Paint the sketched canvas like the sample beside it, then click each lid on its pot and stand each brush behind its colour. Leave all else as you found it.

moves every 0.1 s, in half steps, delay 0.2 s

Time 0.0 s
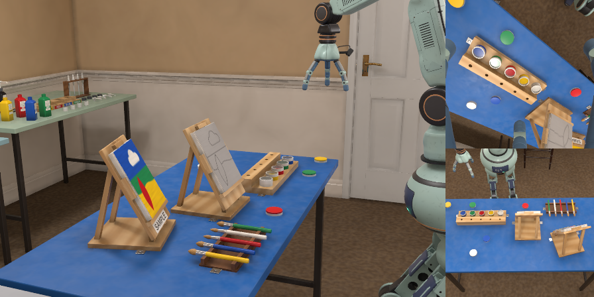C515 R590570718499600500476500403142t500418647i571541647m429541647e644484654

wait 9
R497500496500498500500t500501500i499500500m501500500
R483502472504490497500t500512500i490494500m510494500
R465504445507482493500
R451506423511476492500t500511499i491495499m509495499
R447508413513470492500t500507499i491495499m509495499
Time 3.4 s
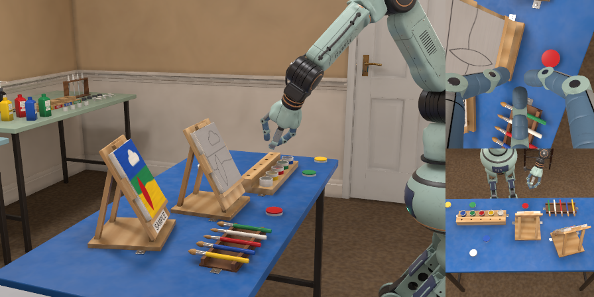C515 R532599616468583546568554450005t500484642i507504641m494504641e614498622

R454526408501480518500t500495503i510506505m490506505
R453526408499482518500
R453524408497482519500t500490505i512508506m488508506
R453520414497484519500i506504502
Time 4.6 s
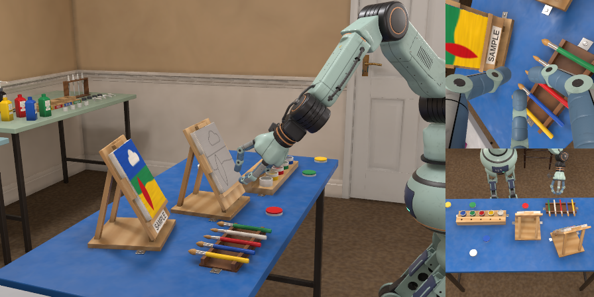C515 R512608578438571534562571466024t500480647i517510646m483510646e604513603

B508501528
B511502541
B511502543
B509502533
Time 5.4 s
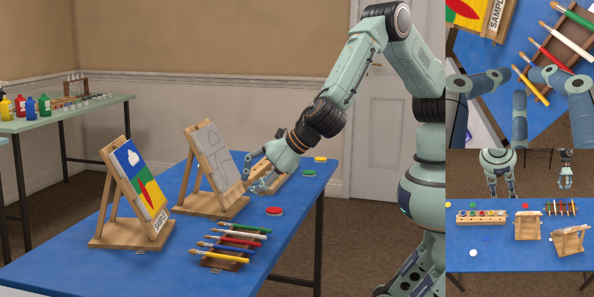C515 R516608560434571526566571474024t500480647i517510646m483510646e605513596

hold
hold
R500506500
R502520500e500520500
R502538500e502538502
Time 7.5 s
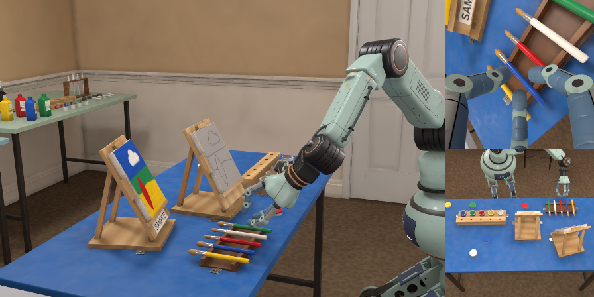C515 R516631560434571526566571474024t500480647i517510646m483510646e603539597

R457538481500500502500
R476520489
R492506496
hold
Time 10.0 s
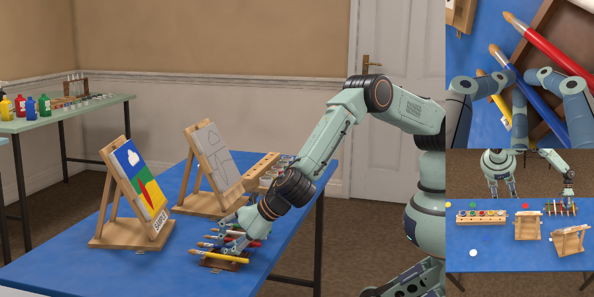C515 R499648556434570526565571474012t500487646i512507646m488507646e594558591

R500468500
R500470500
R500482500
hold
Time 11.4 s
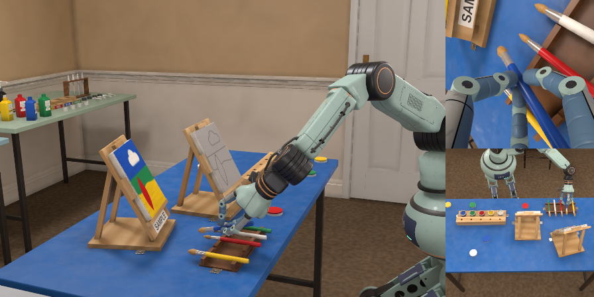C515 R500636562438573529566569470009t500489645i512506645m489506645e595550595

R527470599497524482500
R529470597497524482500
R531470597499524482500
R535472595497524482500
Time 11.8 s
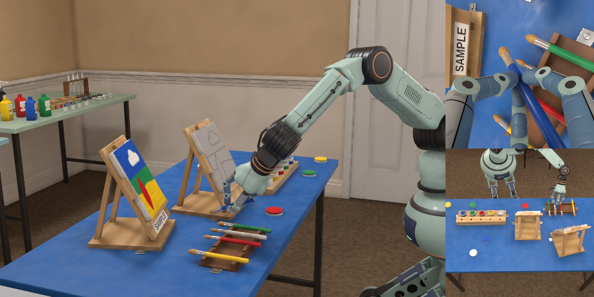C515 R504629583453580537568560457008t500489645i511505645m489506645e597540606

R537474597495524482500
R539474597495522482500m510497495
R541474593495522484500
R545472592495524484500i490497495
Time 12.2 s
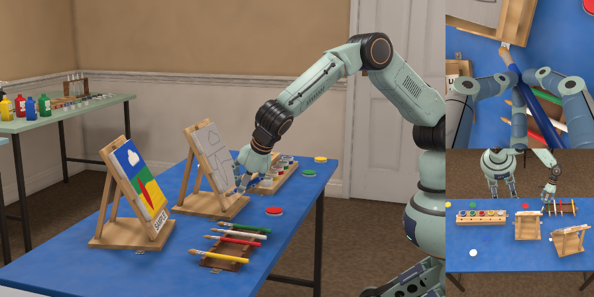C515 R513623606472587541566548442008t500489645i511505645m489506645e600530619

R545474592493526484500
R545474594491526484500
R547474592492526486500
R549474590492528486500
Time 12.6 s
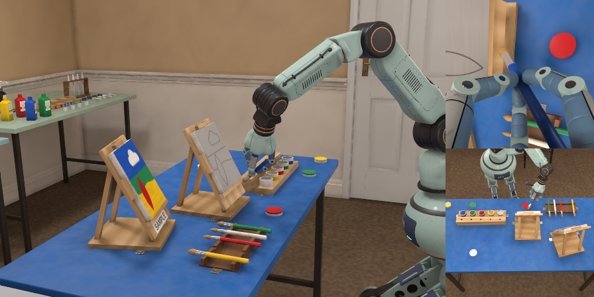C515 R522618624487591541561539431008t500489645i511506645m489506645e604525626

R549476592490528488500
R547478594490530488500i489497495
R549478594488532488500
R547478590486532490500
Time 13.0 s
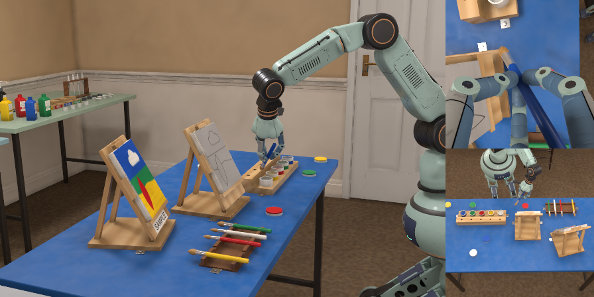C515 R533613643503594534549528417008t500489645i511506645m489506645e610520636

R545480588486532492500
R543482587486532492500
R539484585486532494500t500503499
R535486585484532497500m511497495
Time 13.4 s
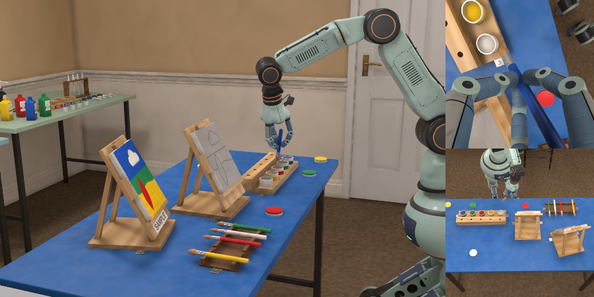C515 R545608665518597519526514404008t500489645i511506645m489506645e615516646

R533488585482530499500
R529492587482530499500
R525496587482532501500
R521500587480530503500
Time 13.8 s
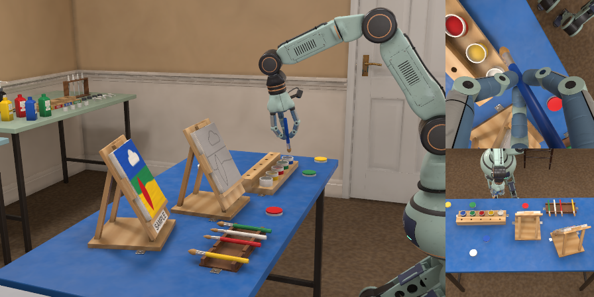C515 R553605683522598501503501400008t500489645i511506645m489506645e616517655

R519500591480530507500m511497495
R515504594480528509500
R513508596480526511500
R511514600478526513500
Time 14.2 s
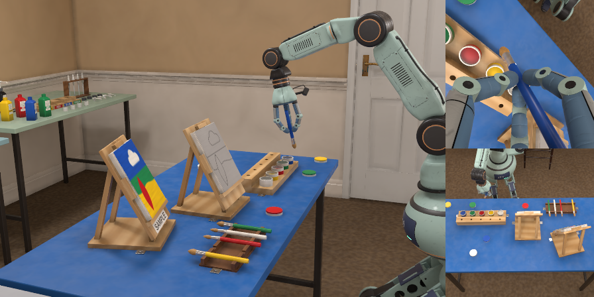C515 R557605700518597484483487402008t500489645i511506645m489506645e615520664

R512520602478524515500
R512524602479522519500
R514528602479520521500
R516534602479518523500
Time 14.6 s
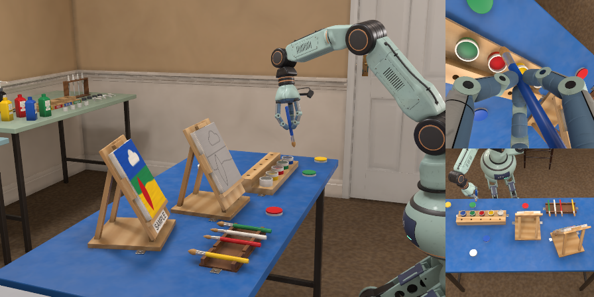C515 R559608723502593464466467412008t500489645i511506645m489506645e614531685

R515540596481514523500
R515538580485512521500
R514530558489510516500i488497494
R509518530494506510500
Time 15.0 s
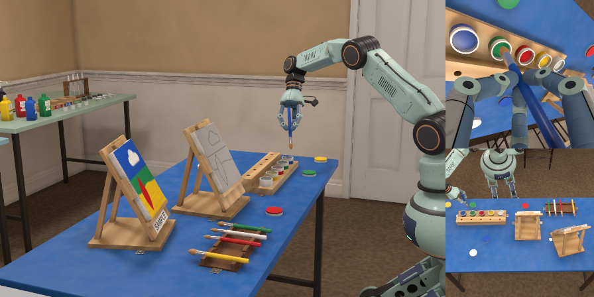C515 R562614742485587452463450422008t500489645i511506645m489506645e616542700

R502506508
hold
hold
R492518508504500500500t500501499i490497495m510498495
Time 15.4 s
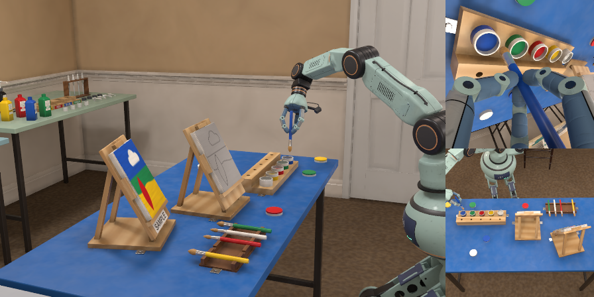C515 R563618750476582449463443426008t500489645i511506645m489506645e618549707

R484536513508500500500t500500499i492498496m508499496
R486538510506500498500t500499500i493499497m507500497
R494528504504500498500t500499501i494499497m506500497
R498520500504500500500t500499501m506500498
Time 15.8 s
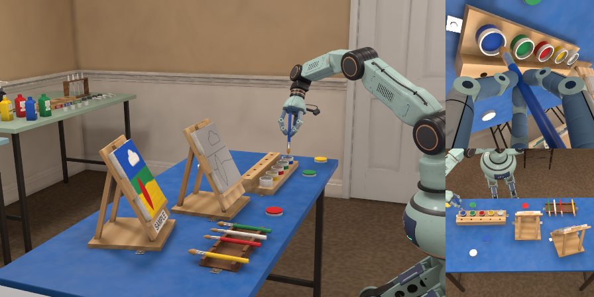C515 R561623752476584451463446424009t500489645i511506645m489506645e617552708

R498516498506500498500t500499501i494500498m505500498
R498510496514500494500i495500498
R498504496524500489500t500501499i497498499m503498499
R498504494529500485500
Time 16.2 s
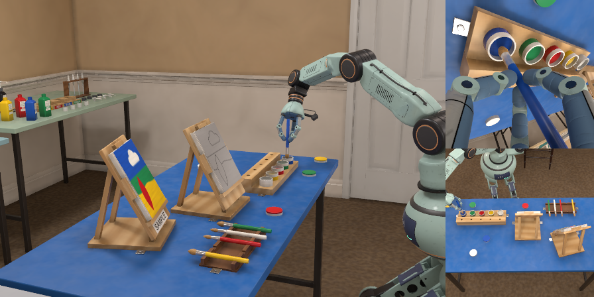C515 R561627752477586454463448423010t500488646i511506645m489507645e616552707

R498506494533500483500
R498506494533500483500t500501500m502498499
R498504496531500485500
R498504496528500487500i498499499m502499499
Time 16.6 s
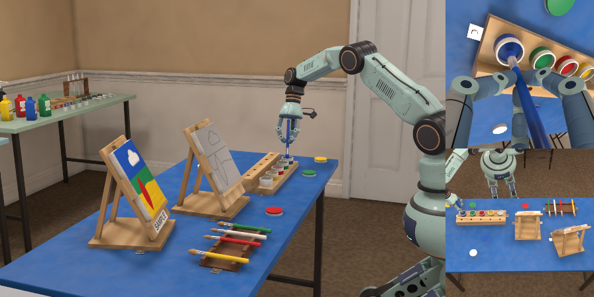C515 R561628751486595472458469415009t500488645i511506646m489507646e614543699

R496504496520500491500
R498506498510500496500
R500510498504500498500
R500508500
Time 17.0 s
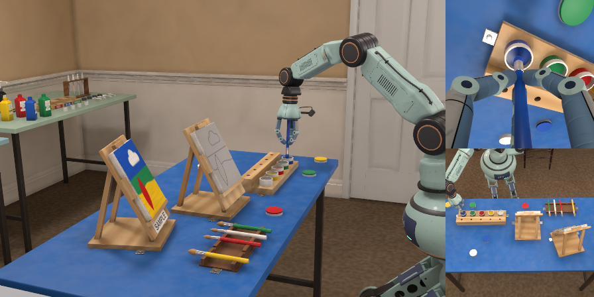C515 R560629751495600492456491411009t500487646i511506645m489506645e612537691

hold
hold
Rt500506497i492495496m508495496
Rt500514493i483489489m517490489
Rt500520488i475485481m525486481
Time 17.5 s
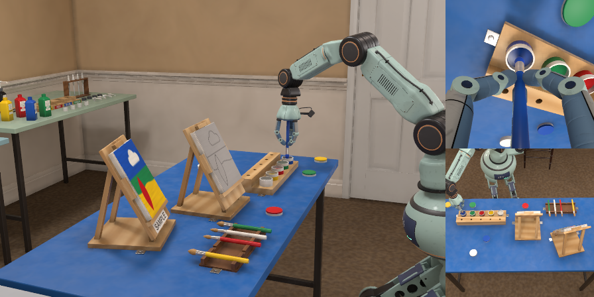C515 R560630751496600493456492410008t500488645i510506645m490506645e612537691

R500500500
R500478500
R500454498502498498500
R491448482508492496500
R483458463514484494500
R476464451520480493500
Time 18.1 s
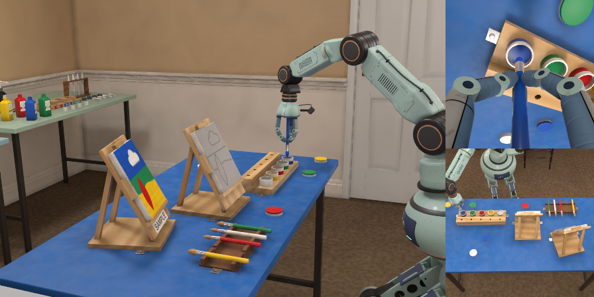C515 R560625751496600494457493410006t500489645i510505645m491505645e613535689

R474468445522476491500
R476470445524474493500
R476472447524474495500
R478470447524472495500
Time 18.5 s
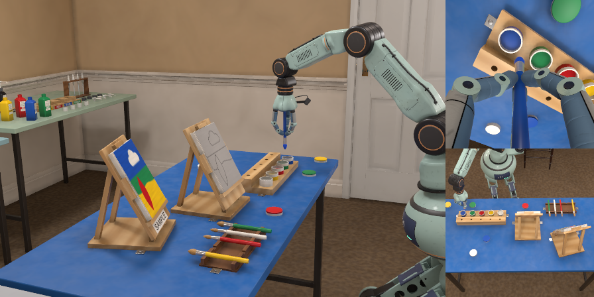C515 R556617741502600507470507405006t500489645i510505645m491505645e613527678

R478470449522472495500
R476472449522472499500
R476474447522472499500
R478474447520472501500
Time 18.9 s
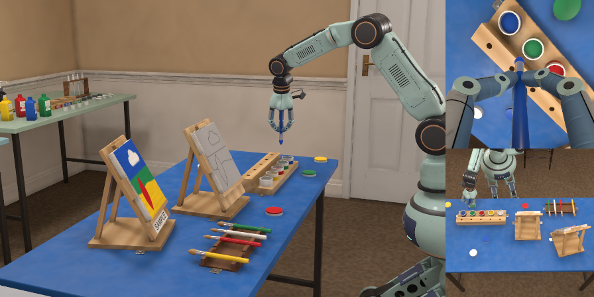C515 R551611731502597525490525404006t500489645i510505645m491505645e615520666

R476472447518470501500
R476474447518470503500
R474474445518470503500
R474474445516468505500
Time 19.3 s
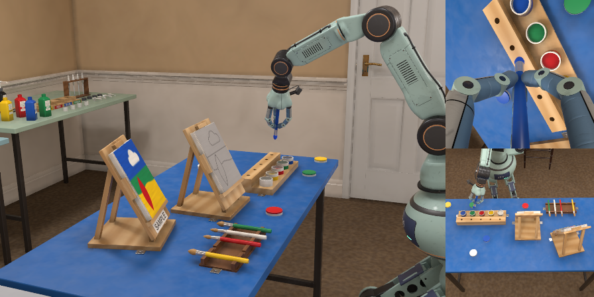C515 R545604718493591541513542410006t500489645i510505645m491505645e622514654

R474474443516468505500
R474476441516468505500
R472476439514468508500
R472476437512468508500
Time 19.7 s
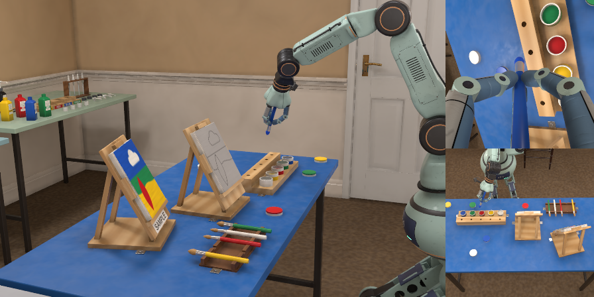C515 R540599708480585549529552420006t500489645i510505645m491505645e627511649

R472474435512468508500
R472476433510468510500
R472474431510466510500
R472474429510466510500
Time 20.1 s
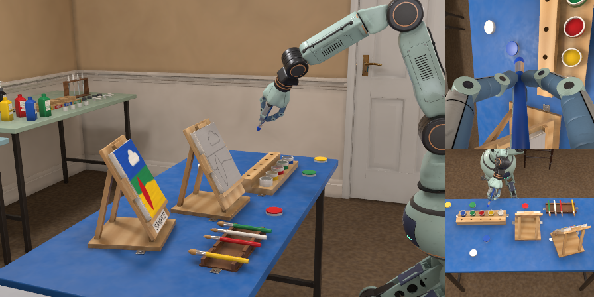C515 R533593694464578551544562435006t500489645i510505645m491505645e633508645

R471474427510468510500
R471474427508468510500
R471472425508466512500
R473472425506466512500
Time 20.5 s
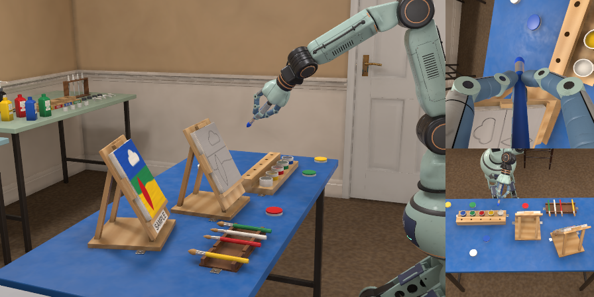C515 R527587678447571546553570452006t500489645i510505645m491505645e638506643

R475470427506468512500
R478474437506472510500
R484480451504478508500
R491488472
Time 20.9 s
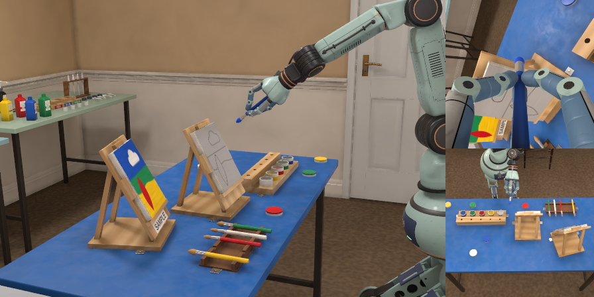C515 R520581662431563535556577470006t500489645i510505645m491505645e642505642

hold
hold
R500500502500498500500
hold
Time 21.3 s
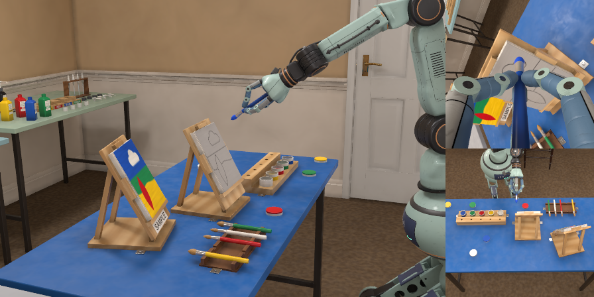C515 R518578655426560530556580478006t500489645i510505645m491505645e643505642

R500500500500500500500
hold
R496502496
R481502473i476485481
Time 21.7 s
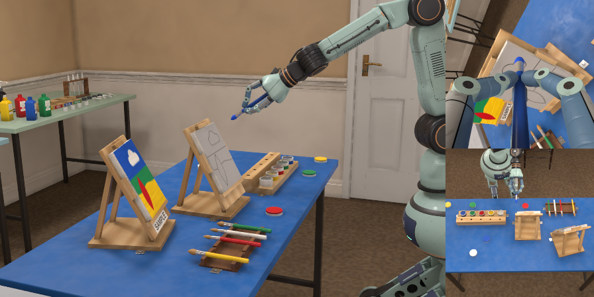C515 R518578655426560529556580478006t500489645i510505645m491505645e643505642

R464504443500498498500
R449506420
R439504410500498498500
R437502410500500500500
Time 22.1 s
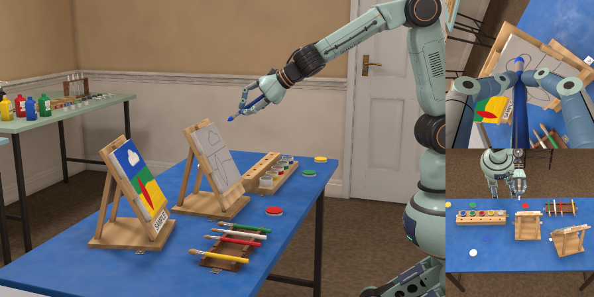C515 R514578649426561529557580478006t500489645i510505645m491505645e639506641

R437502412
R442504432500502502500
R449508458500502502500
R461510483
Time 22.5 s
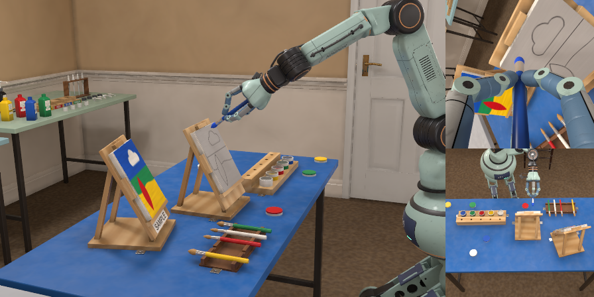C515 R501579630427561529557579478006t500489645i510505645m491505645e625511636

R476510501
hold
hold
R500500502
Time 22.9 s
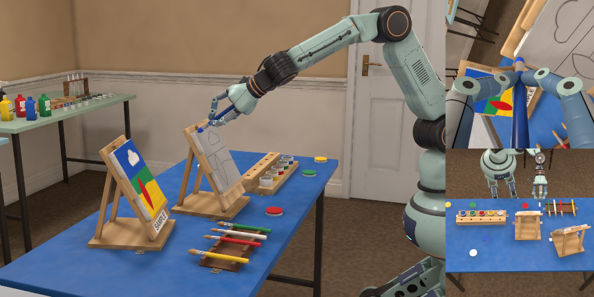C515 R492581625427561530557579477006t500489645i510505645m491505645e616516632

hold
hold
hold
hold
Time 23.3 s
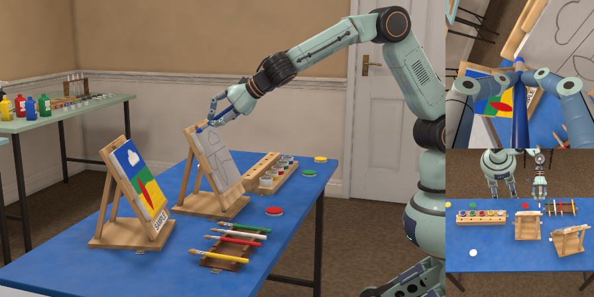C515 R492581625426561530557579478006t500489645i510505645m491505645e616516632

R498500500
hold
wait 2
R507500522
R516500543
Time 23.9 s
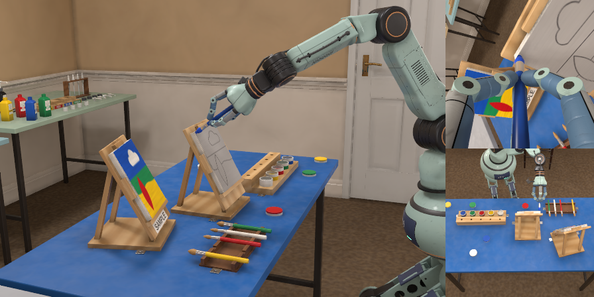C515 R491581625426561530557579478006t500489645i510505645m491505645e616516632

R520500555
R520500555
R522500555
R522502555
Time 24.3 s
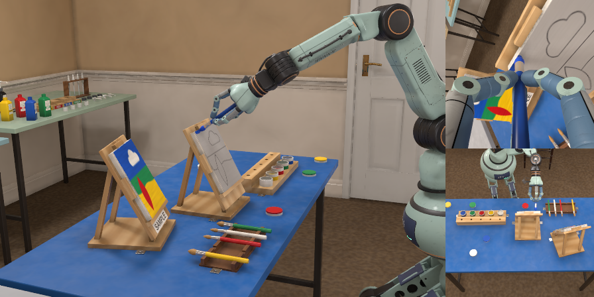C515 R494581632426561529556579478006t500489645i510505645m491505645e619514635

R522500555
R522500553
R522500553
R522498553
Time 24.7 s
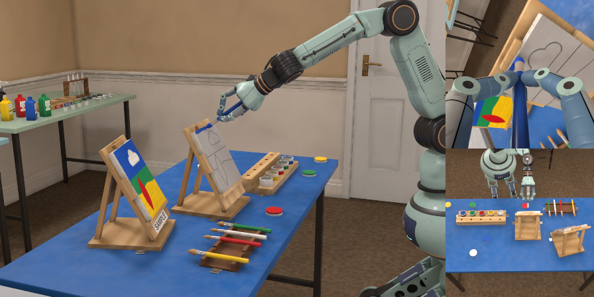C515 R499581644426561529556580478006t500489645i510505645m491505645e625511639

R520498549
R517502539
R513510520
R508518498
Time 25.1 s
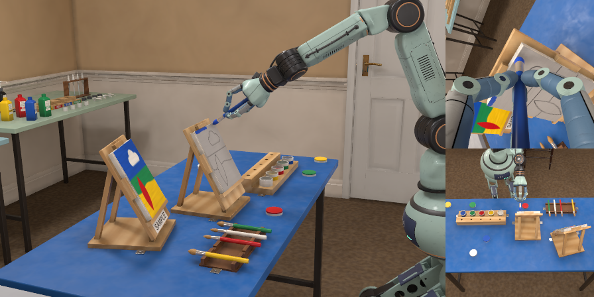C515 R503581656426561530556580478006t500489645i510505645m491505645e629509641

R497516472
R486510456
R480502449
R478498445
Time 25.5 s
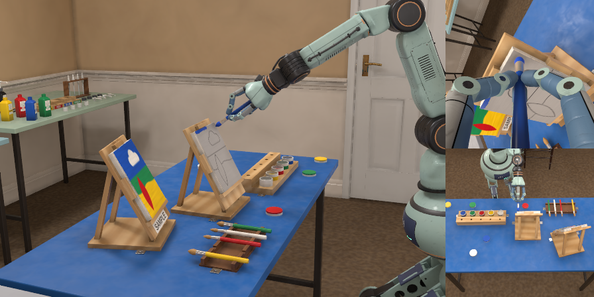C515 R505584656426561530556580478006t500489645i510505645m491505645e630509641

R478498447
R476496447
R476498447
R476498445
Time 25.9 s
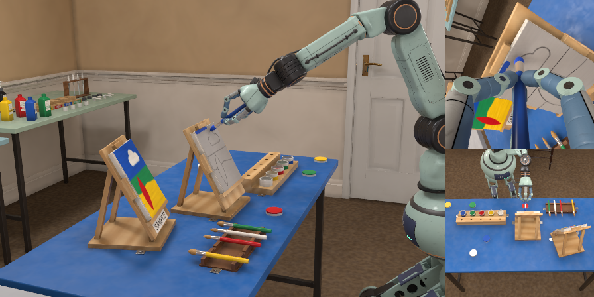C515 R501584644426561530556579478006t500489645i510505645m491505645e625511639

R476498445
R476498447
R480504451
R487510458
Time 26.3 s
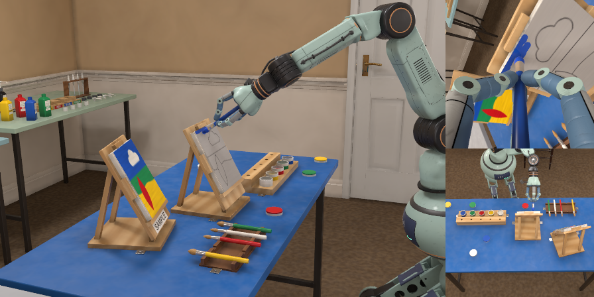C515 R495583633427561530557579477006t500489645i510505645m491505645e620514635

R497514478i476485480m523487483
R506516500
R515512524
R518504543
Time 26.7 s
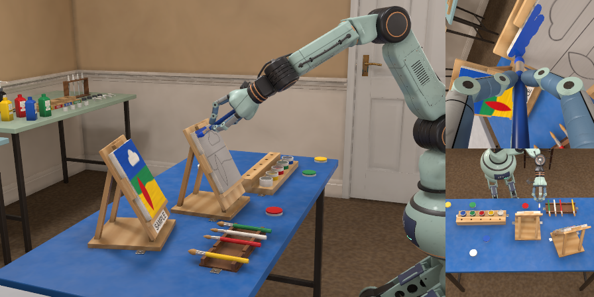C515 R493585624427561530556579477006t500489645i510505645m491505645e616516632

R520500553
R522500557
R520500555
R520498553
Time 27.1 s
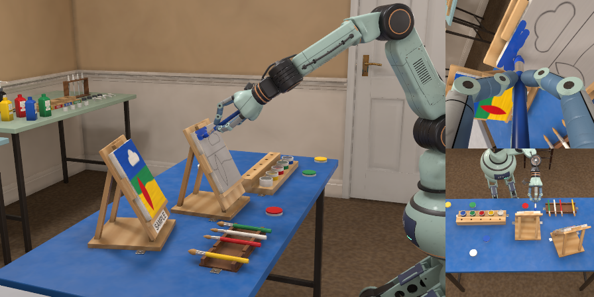C515 R497586633426561530556579478006t500489645i510505645m491505645e621513636

R520498555
R522498555
R522498553
R520498551
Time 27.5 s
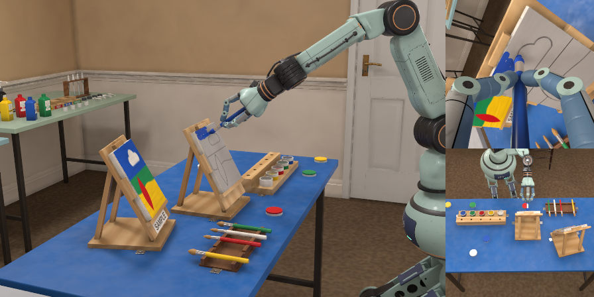C515 R502586645426561529556580478006t500489645i510505645m491505645e626510639

R520502545
R517506535
R511504520
hold
